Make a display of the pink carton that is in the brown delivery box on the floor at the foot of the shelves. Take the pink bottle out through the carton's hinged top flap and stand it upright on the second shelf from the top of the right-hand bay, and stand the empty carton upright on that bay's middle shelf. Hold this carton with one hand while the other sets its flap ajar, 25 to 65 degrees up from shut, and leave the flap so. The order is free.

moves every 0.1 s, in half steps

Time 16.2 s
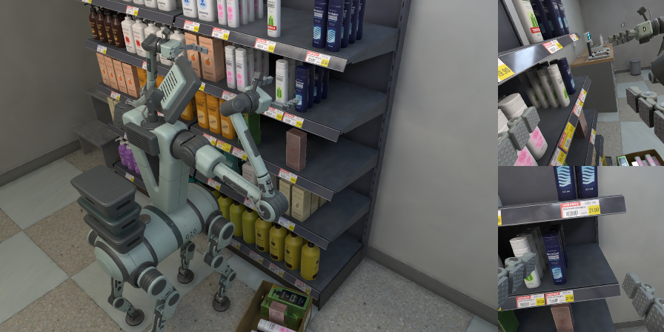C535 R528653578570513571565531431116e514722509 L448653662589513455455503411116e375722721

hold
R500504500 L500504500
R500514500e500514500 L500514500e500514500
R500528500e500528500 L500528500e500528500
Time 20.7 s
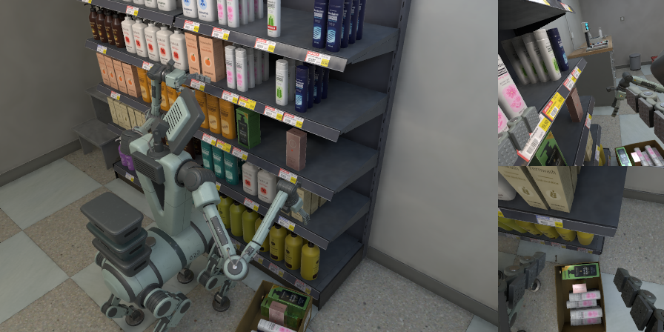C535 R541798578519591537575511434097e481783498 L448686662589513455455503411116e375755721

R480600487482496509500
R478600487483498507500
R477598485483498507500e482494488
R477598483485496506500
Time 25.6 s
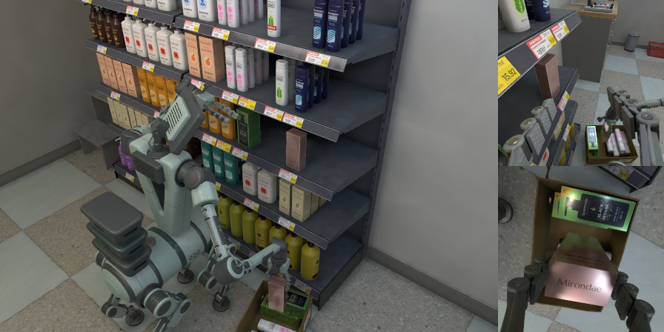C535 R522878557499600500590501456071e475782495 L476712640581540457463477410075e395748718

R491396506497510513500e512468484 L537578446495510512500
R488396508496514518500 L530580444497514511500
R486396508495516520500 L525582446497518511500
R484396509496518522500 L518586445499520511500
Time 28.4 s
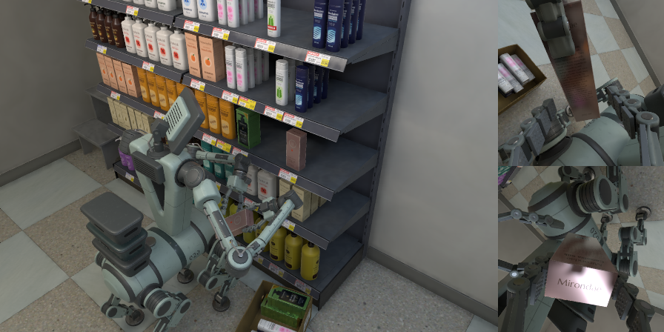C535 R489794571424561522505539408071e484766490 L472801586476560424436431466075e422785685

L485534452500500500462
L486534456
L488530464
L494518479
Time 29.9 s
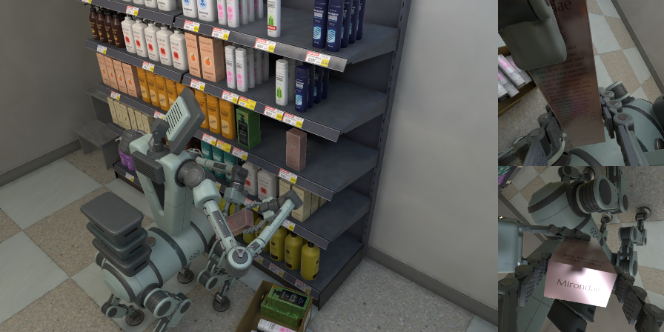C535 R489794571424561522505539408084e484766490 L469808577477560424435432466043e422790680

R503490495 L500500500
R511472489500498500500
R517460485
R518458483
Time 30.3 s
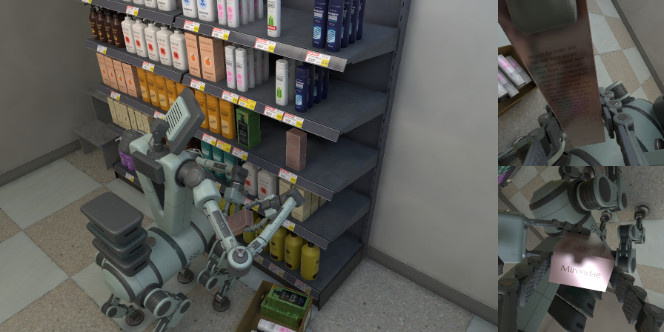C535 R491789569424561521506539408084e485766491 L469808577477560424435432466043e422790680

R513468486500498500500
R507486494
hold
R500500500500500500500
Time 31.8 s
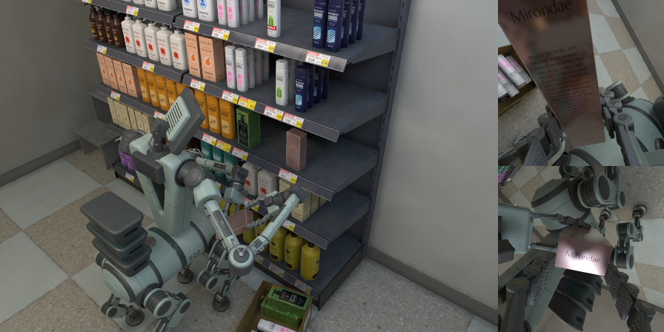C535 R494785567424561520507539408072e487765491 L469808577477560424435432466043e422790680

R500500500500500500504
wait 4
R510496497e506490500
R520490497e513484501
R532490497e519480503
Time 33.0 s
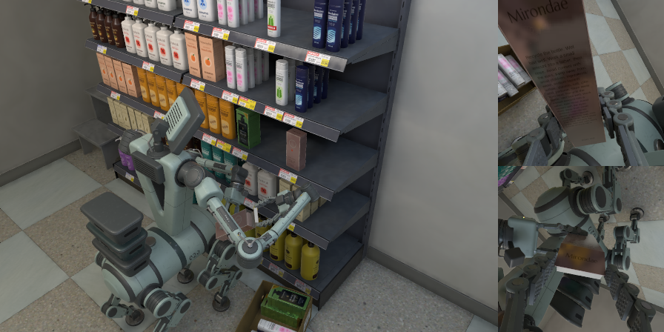C535 R505785568423561520507539408072e495758494 L469808577477560423436431465043e422790680

R527548522
R506552521
R491548519499500498516 L504498499500500500500
R489528511 L504498501
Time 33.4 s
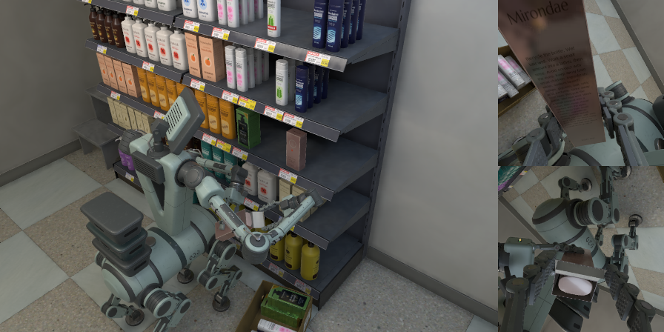C535 R508795573423561521507539408072e499756496 L469808577477560424435432466043e422790680

hold
R496502501
L501500502
hold
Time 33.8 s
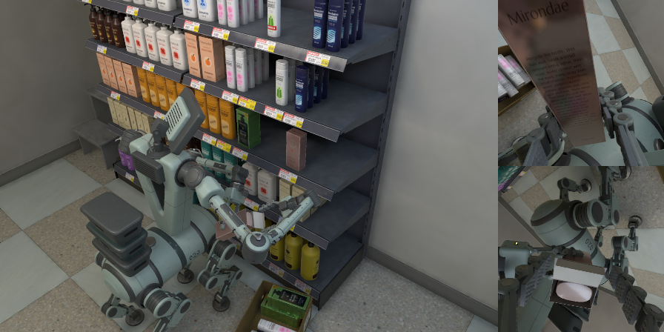C535 R508796573424561520507539408088e499756496 L469808577476560424436431466043e422790680

hold
hold
R516476498 L499490502
R530450496502500499500 L498480507
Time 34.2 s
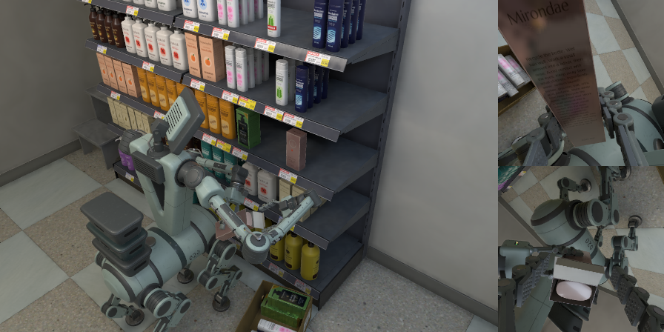C535 R509794573424561520507539408088e500755496 L469807577476560424436431466043e422790680

R530436496509502495500 L496472509498498501500
R524434496519504493500 L498470509497498503500
R512448497526506489500e472526487 L501474504495498503500
R499462498530508488500 L504480501493498504500
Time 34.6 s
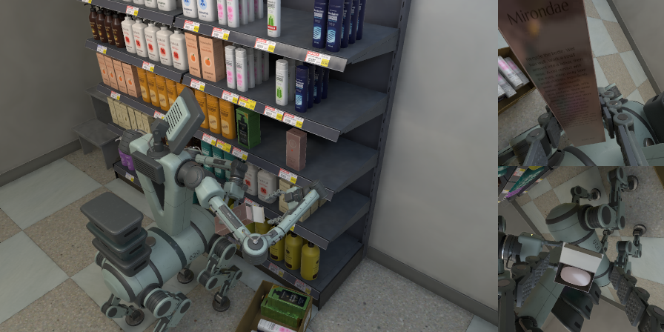C535 R514781572428563531507550414088e498758495 L469801579477558422437430466043e422788682

R494470502532508489500 L504484501491496505500
R498474507534508489460 L506484500491494506500
R499476513534508489460 L508482498488492508500
R500480516533506491460 L508478498486492510500
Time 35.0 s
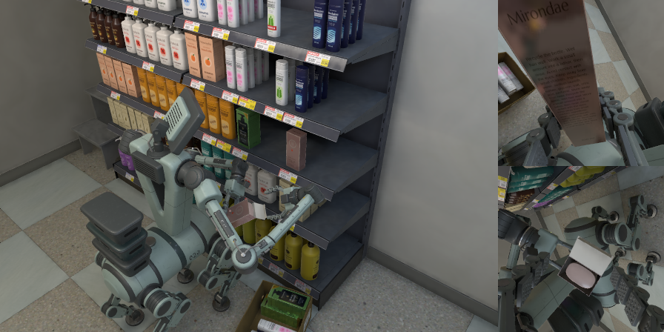C535 R514776573436560548507567426088e489768494 L470798579477552418441425469043e420790681

R504482524533506491500 L508478498483490513500
R506484529535506493500 L510476497479488514500
R507490533535508493460 L510474497477486514500
R507496535534508495460 L509472495476484517500e471534485
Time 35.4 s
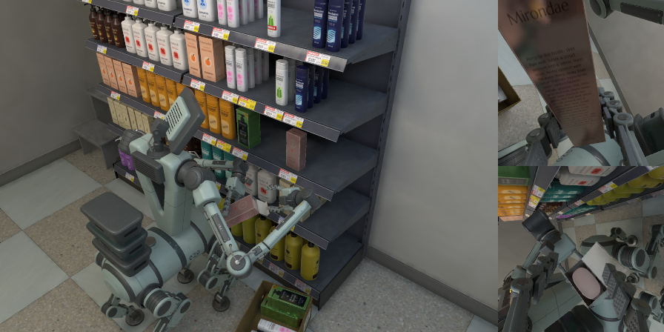C535 R515772579442549565509583446067e484776495 L472793579480538410452416476043e416795680

R505500534530506496460 L509472495474484517500
R503506532528506497469 L511474495474484517500
R500510531527508499500e474534511 L511476495474484517500
R500514529525508501500 L511476495474484517500
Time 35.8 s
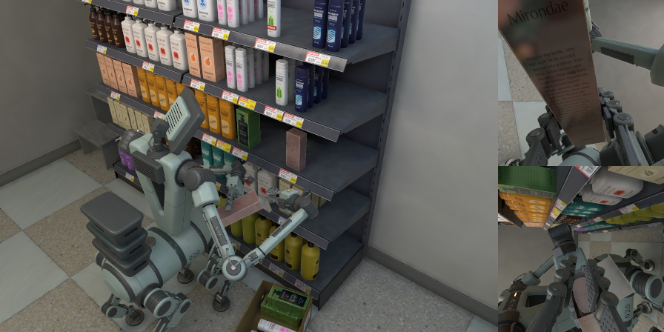C535 R515772586447534578510593466015e480784498 L474787578488517402466407488043e410802676

R498516523523508502500 L511474495474484517500
R495516520521508501500 L511476495474486517500
R494512516517506502500 L509478495478486516500
R495510512513506501500 L508482498481488513500
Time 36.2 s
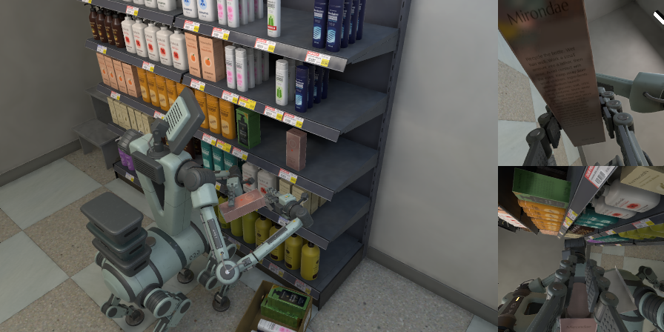C535 R515776591451520585507598482015e473792502 L477782577498497400480402504043e403808671

R497506505508504500500 L504490499
hold
L500500500500500500500
L499500498
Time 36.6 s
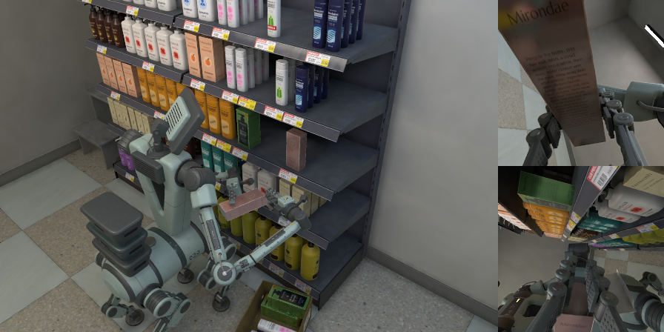C535 R514777592453515587506599487015e471794503 L478780576503490400484402509043e401810670

R501500502 L500498500498500501500
R501504502498502507500 L499490502496502507500
R501510504493502514500 L500484506492504517500
R501514504490502517500 L501476510490504523500
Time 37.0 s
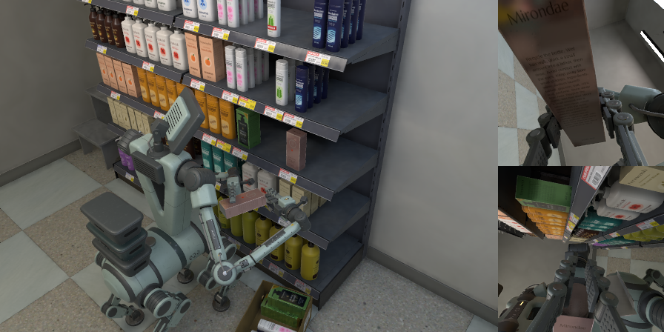C535 R514778593453515587499599483015e471793502 L478777577502486401493401514043e401810670

R500516506491504519500 L500472515487504528500
R497516505491504521500 L500470515487504528500
R497516503490504523500 L500470515485506529500
R495516503489504522500 L502470514485506529500
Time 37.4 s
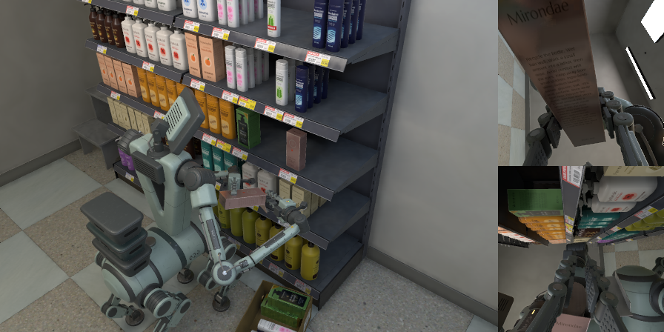C535 R514782594453513587483596476015e470792500 L478771580502476403516404524043e401810671

R492516502489504522500 L502472514487504530500
R492514502489504522500 L502472514487504530500
R493516504491504521500 L504474514485506529500
R502522506491504521500 L506476515486504526500
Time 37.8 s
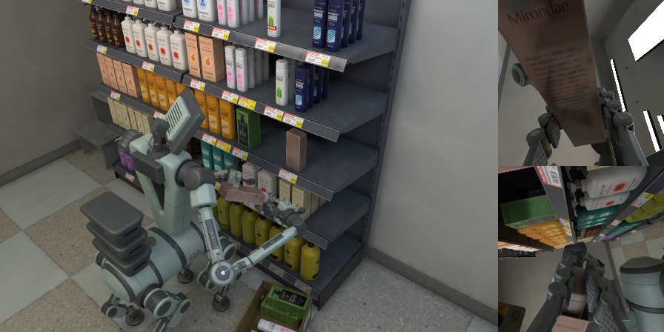C535 R512785595453512588467589470015e468790499 L478765584505468406538413532043e400810672

R510528508491502519500 L506480513490504523500
R519530509492502517500 L505486511492502517500e497504497
R523530510495502512500 L506490509493502512500e496504493
R523528508494502510500 L506492507494502510500
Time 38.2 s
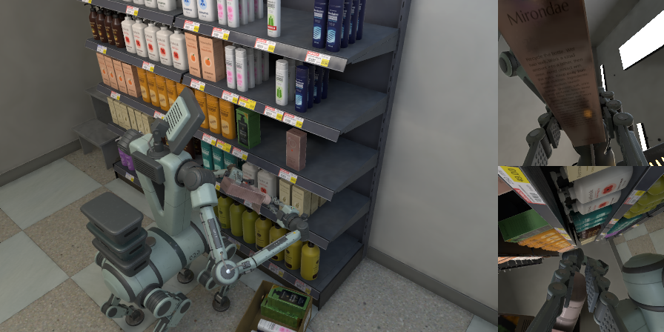C535 R517792597453511588456583466015e472790499 L480762586508463407549421536043e399810672

R521528507494502510500 L503492505496502509500
R512518505
R505504503 L500500500
R506494498502500491500 L496508493504498491500
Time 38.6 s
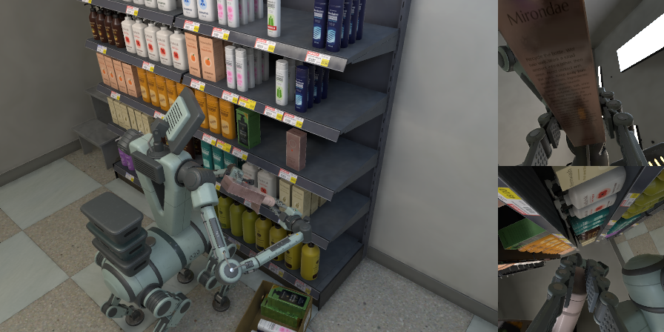C535 R519795598453511588453581465015e474790500 L480761586508462408552423536043e399810672

R513490494506498484500 L494518485507498481500
R517484493509496479500 L492524477510496475500
R518480491512496476500 L491528475513496472500
R516478490512496476500 L489532476515494471500
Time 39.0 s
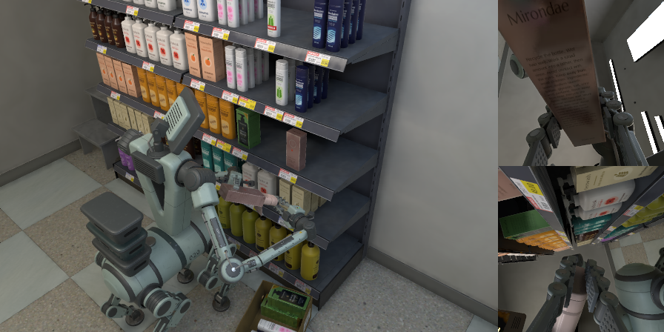C535 R523791596453512587469590471015e476790502 L478767582504469405534411531043e399811670

R514478490512496476500 L491532475514494469500
R511474489512496474500 L491532475514496469500
R509474487512496474540 L493530475515496471500
R505476488511496478540 L494526479512496474500
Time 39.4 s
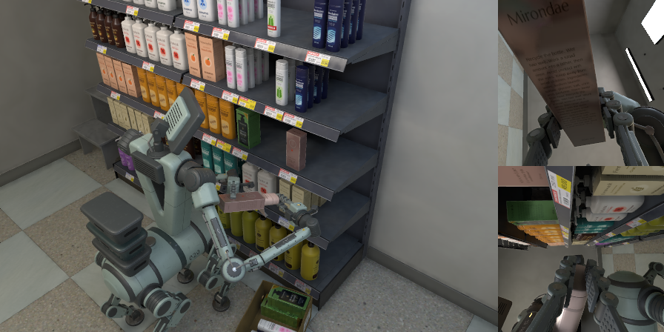C535 R525785593453514587487597478015e478791503 L476774576502478402512403522043e400811669

R502482491508498483540 L493522483509496479500
R501490496504498491540 L495514491507498488500
R500496500501498498540 L499504496
R500500500500500500537
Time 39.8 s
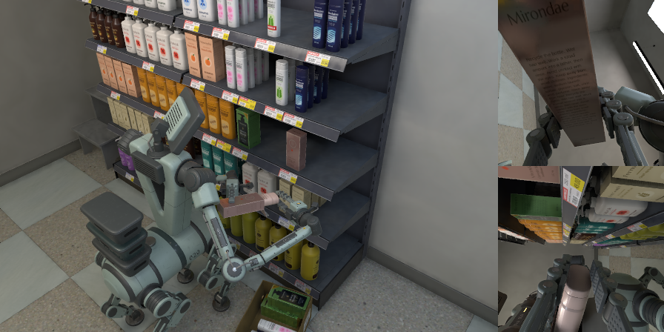C535 R525783592453514587493598480037e479791503 L476776574502482402505402518043e400811668

L500498500
hold
hold
hold
hold
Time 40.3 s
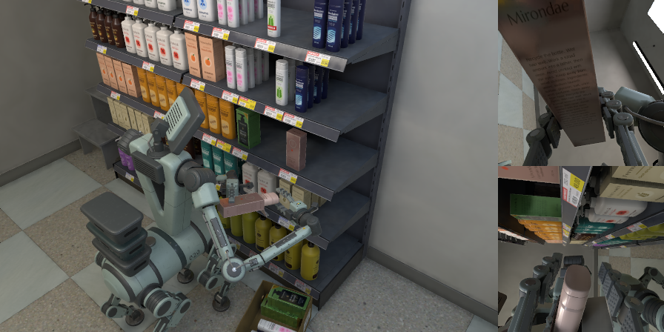C535 R525784592453514587493598480056e478791503 L476776574502482402505402518043e400811668

R487498497
R473496491502500499500
R463494485
R458494482500500500474
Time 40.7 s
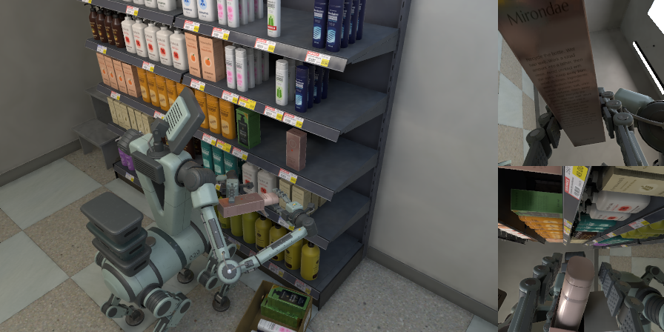C535 R520783590453514587494598481056e473792502 L476776574502482402505402518043e400811668

R458492482
R465494485
R479498491
hold
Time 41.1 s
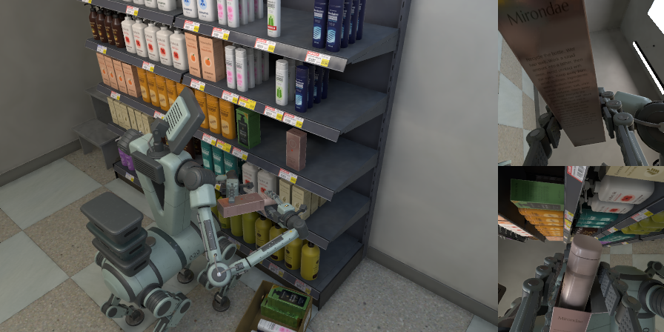C535 R513782587454514587494598481052e466793500 L476776574502482402505402518043e400811668

hold
hold
hold
hold
R508490506504498491490 L497502497503496489500
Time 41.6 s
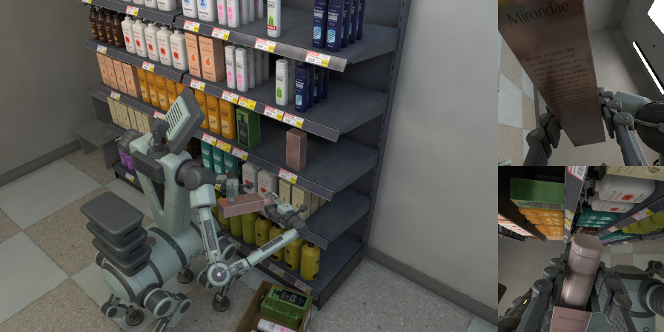C535 R513782587453514587493598481037e466792500 L476776574502482402505402518043e400811668

R518480512505494480500 L495506495504494478500
R521470515505492474500 L494510493505494472500
R522464519507492471500 L494510491508492469500
R520456521508494469500 L491510490508492469500
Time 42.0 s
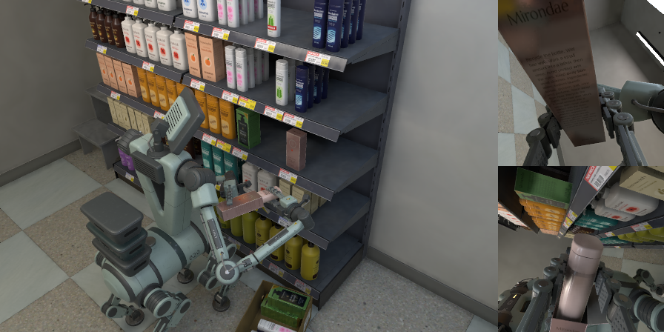C535 R517776591451519585513598485037e475792502 L474778573504485401485402514043e398812668

R518452520508494469500 L494510491508492469500
R512448520511492470500 L494512491508492469500
R508446521508492469500 L494512491508492469500
R501442520508492469500 L495512491508492469500
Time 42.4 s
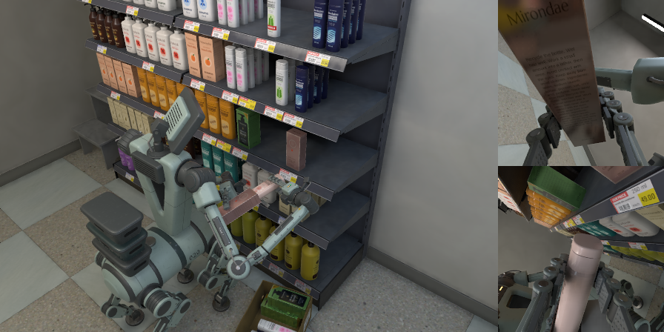C535 R520766595451525584533594492037e485789505 L473780571506489401464407508043e396813667

R497438519508492469500 L496510493508492469500
R492436517509492471500 L498510494508492469500e487510489
R491434519509492471500 L498510492507492471500e486510487
R508430529506498478500 L498508492507492473500
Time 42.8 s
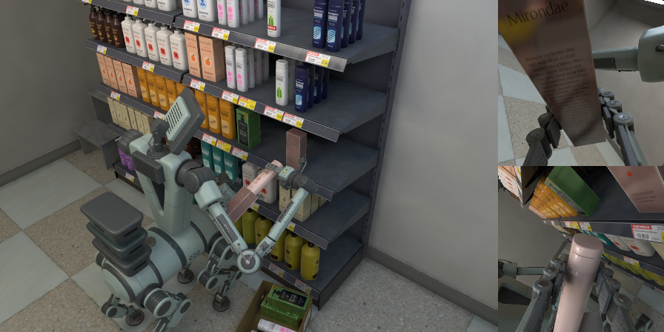C535 R518751599453533582558582500037e495783507 L472783569511493401441419499043e393815665

R523424537507504486500 L499506498508494477500
R512416536508510483500 L506490515510492483500
R493408529510516477500 L515474531515488488500
R482404526511518472500 L518462545522484488500
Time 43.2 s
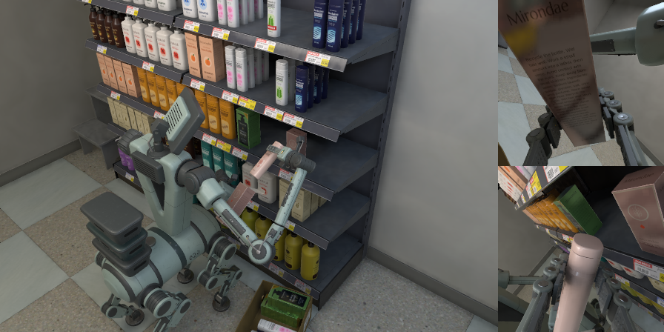C535 R520732607464535587569572500037e505772508 L474781572518500402431429488043e393813669

R482406526511516472500 L522456552525482485500
R480406526512514474500 L523454556525482485500
R478408527512516474500 L525454555525482485500
R479410529511516472500 L523454556525482485500
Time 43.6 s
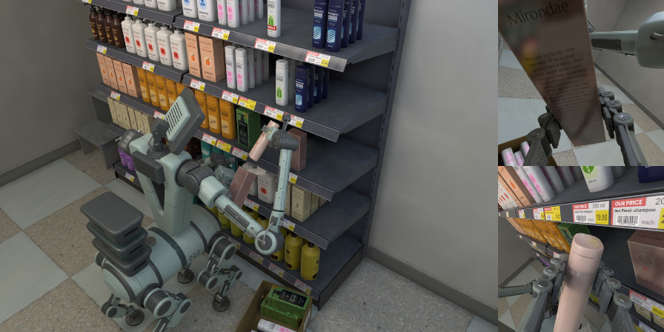C535 R516711613483534592583556495037e512760509 L479771584532516407427442465043e398804682

R475414532511516472500 L523454556525482485500
R472418534511516472500 L523454556525482485500
R470424535511516472500 L525454553525482485500e523452537
R469428537511516472500 L525454555525482485500e522452535
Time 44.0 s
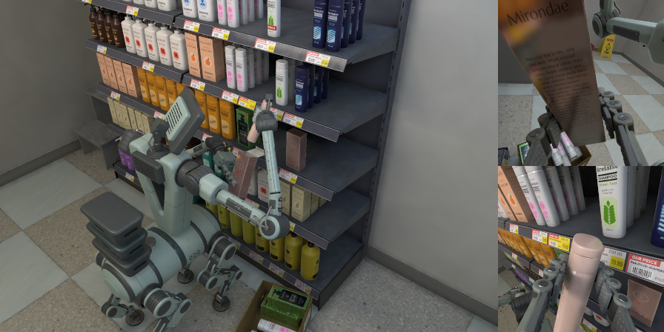C535 R510693620501529596592537488037e516742508 L484761596547529416427459445043e403793692

R465430538513516470500 L523454556527482484500e522448535
R463436541511516470500 L523454556527480484500
R462440543511516472500 L523454554525482485500
R460440544511514472500 L519460549522484488500
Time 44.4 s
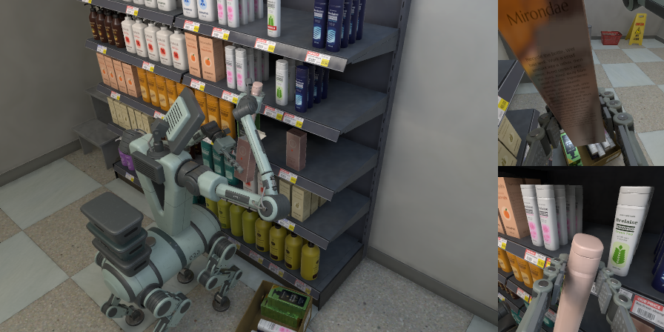C535 R502679629519519596596517478037e515721509 L489751608561538431432480429043e407781700

R461442541511514472500e484408517 L517466541518486489500
R466450536510512475500 L510480522511492493500
R473462530507510481500 L504494507
R485476514506506490500
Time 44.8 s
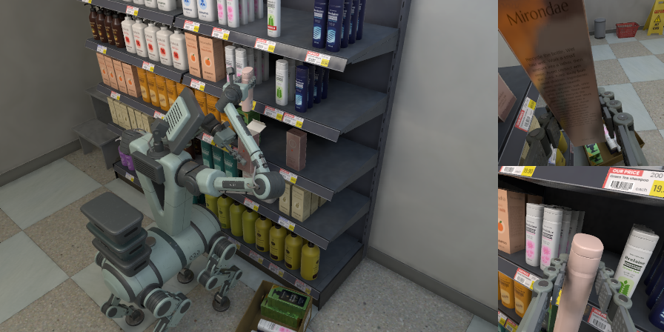C535 R495668638531508595595501469037e511702513 L492746614568540438437490423043e409776703

R495492503
hold
hold
R511502524
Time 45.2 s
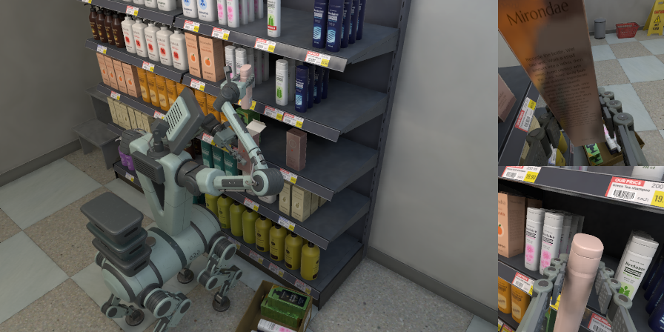C535 R494667638532507595595501468037e510701513 L492746614568540438437490423043e409776703

R521504548499500498500
R529504569
R533504578500500500500
R535506584e508456552
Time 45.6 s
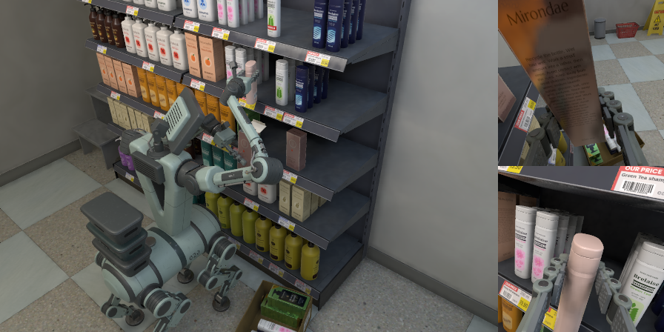C535 R500668652532507595595500468037e510692520 L492746614568540438437490423043e409776703

R536506581e509462556
R537504575e508468554
R535502567499500498500e507474550
R526506551
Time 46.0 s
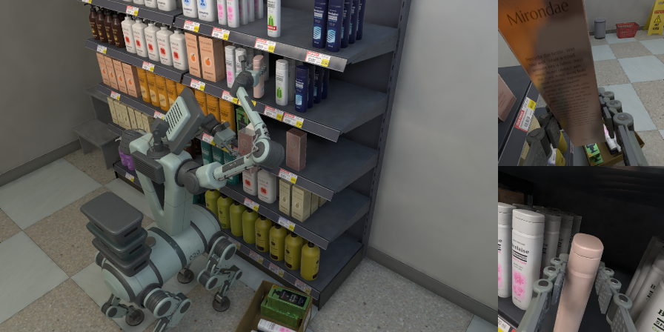C535 R508669669532508595595499468037e512685532 L492746614568540438437490423043e409776703

R517508533
R510510514
R503514503
R500508500
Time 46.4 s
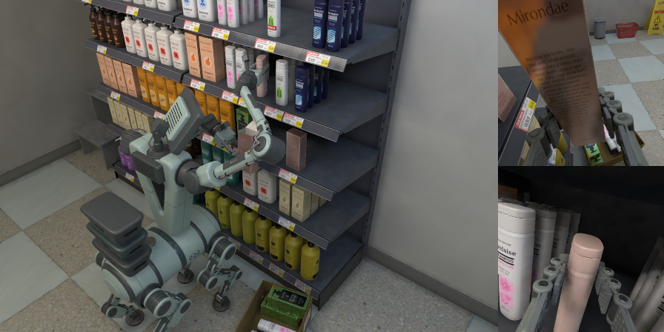C535 R510671673532507595595499468037e513684535 L492746614568540438436490423043e409776703

hold
hold
R500500500500500500500
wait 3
R500500500500500500525
hold
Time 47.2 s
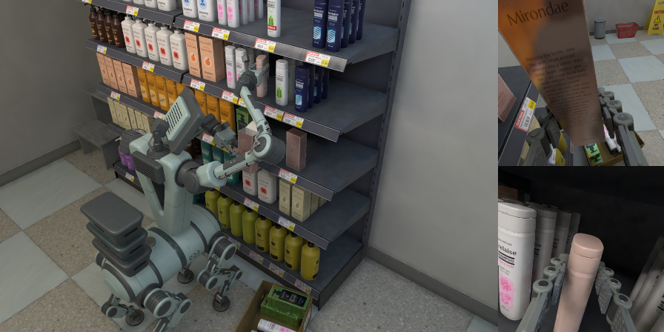C535 R510671673532507595595499468037e513684535 L492746614568540438436489423043e409776703

hold
hold
hold
hold
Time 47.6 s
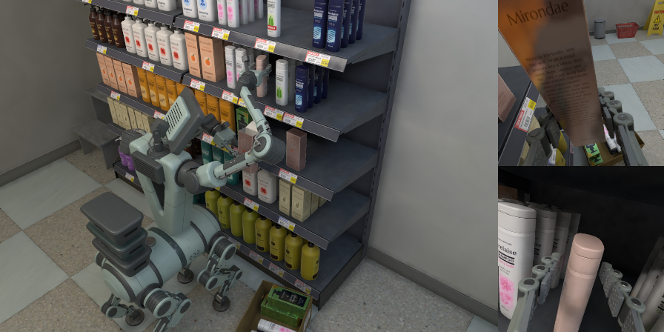C535 R510671673532507595595499468058e513684535 L492746614568540438436489423043e409776703

hold
hold
R497502490
R488502464499500502500
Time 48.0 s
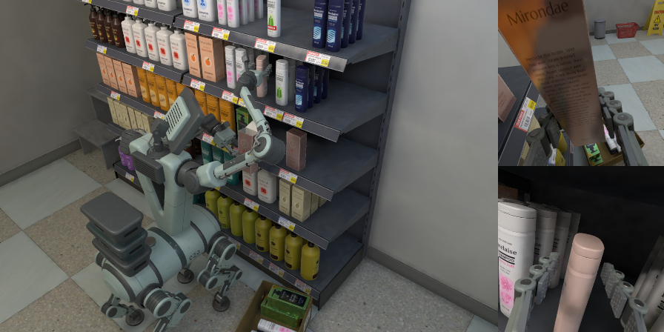C535 R510671672532507595595499468062e513685534 L492746614568540438436489424043e409776703

R478500435
R469496415
R462494407
R453494403
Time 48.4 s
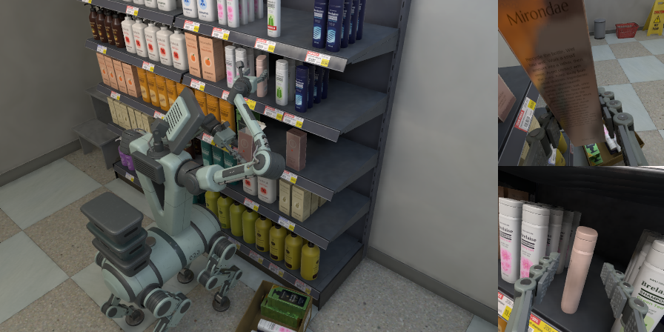C535 R503670655532507595595500468062e511693521 L492746614568540438436489424043e409776703

R454502405498496501460
R467518407494488500460
R490534416488480501460 L500500500
R516548436485472504460
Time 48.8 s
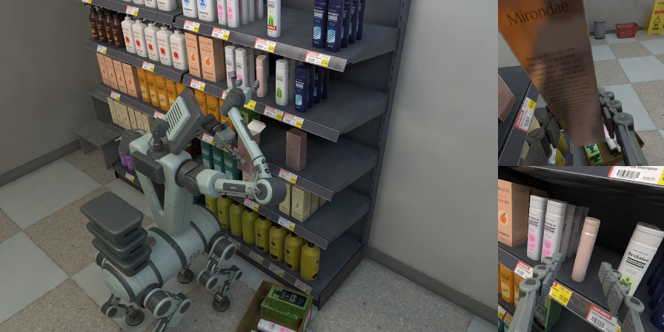C535 R496674635524511596597499476051e513712510 L491746614568540438436489424043e409776703

R531558452485468504460
R540562462485466504462
R542560464483466505500
R543560466482466503500
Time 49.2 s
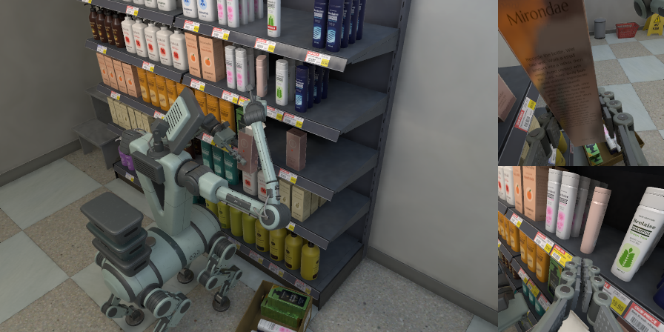C535 R504687625499523597600501501000e516735508 L491746614568540438437490423043e409776703

R543560466484466502500
R543560466484466502500
R542560464484468502500
R540560464484468502500
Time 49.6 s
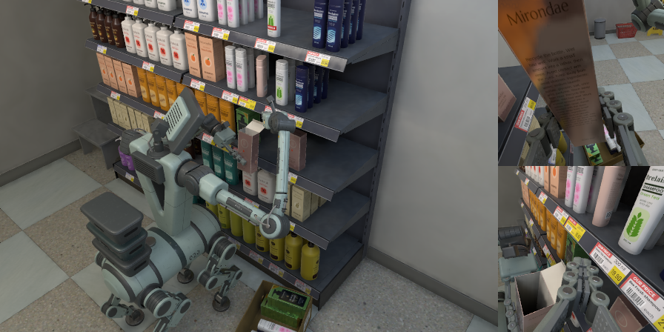C535 R512698619476532592597504524000e516745509 L491746614568540438436490423043e409776703

R541562466484466502500e497488495
R538568471482466503500e499480496
R522570482484472502500e502488501
R499564502492486500500e497508497
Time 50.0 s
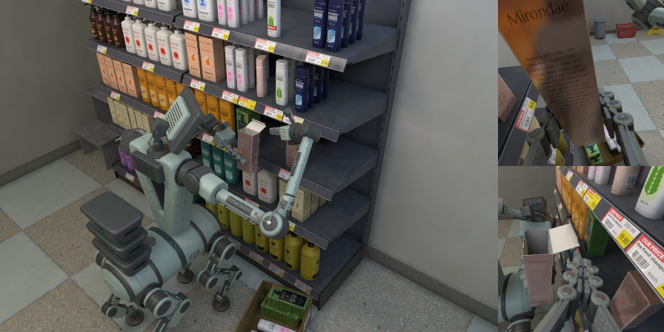C535 R521715611451541577587511548000e515743508 L492746614568540438437490423043e409776703

R483550515496496499500e495516495
R487526512e498510499
Re501502502
hold
